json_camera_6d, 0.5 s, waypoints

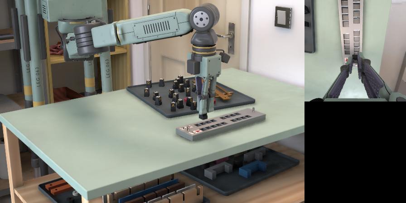R 142 12 1406, 2 95 32, 56 26 -79, 12. Base. Camera 534, -2 -95 -31
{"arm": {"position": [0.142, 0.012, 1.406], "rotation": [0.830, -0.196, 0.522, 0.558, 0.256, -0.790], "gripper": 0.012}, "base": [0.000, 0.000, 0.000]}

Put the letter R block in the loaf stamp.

{"arm": {"position": [0.145, 0.013, 1.402], "rotation": [0.828, -0.191, 0.528, 0.561, 0.246, -0.791], "gripper": 0.008}, "base": [0.000, 0.000, 0.000]}
